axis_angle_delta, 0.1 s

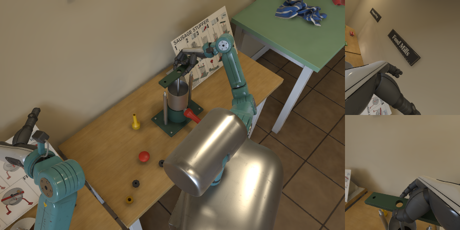R 372 -496 1095, 27 66 -70, 93 -38 0, 21, tips 15 22 124, 16 70 126, 6 45 63. L 541 132 1467, 64 -76 -11, -75 -65 14, 96, tips 15 12 123, 21 -106 124, 4 -106 125. Base. Camera 44 336 2048, 23 -52 -82, -92 -40 0

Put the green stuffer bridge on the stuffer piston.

right position: 0.0 0.0 0.1; rotation: -0.11 0.99 0.00 0.1; gripper: 0.6; thumb: 0.3 2.2 -0.6; index: 0.3 -2.3 -0.7; middle: 0.0 0.0 0.0
left position: 0.0 0.0 0.0
base: 0.0 0.0 0.0
